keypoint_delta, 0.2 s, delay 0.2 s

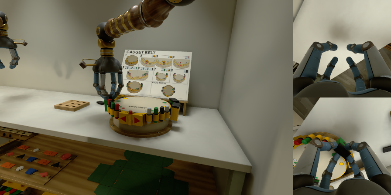R -172 180 724, 4 100 -1, 15 1 99, 48, tips 0 -34 178, 24 0 179, 0 34 178, -21 0 178. L -888 87 1010, 0 100 0, 97 0 -23, 50, tips 0 35 179, 34 0 178, 0 -35 179, -35 0 179. Base. Camera 303, 1 25 97, 100 -4 0

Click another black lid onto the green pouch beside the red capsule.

R500505500503500515498500486t499514493i477499488m500480490r519501490 L500500500504500499496500501t500500500i500500500m500500500r500500500 B500500500
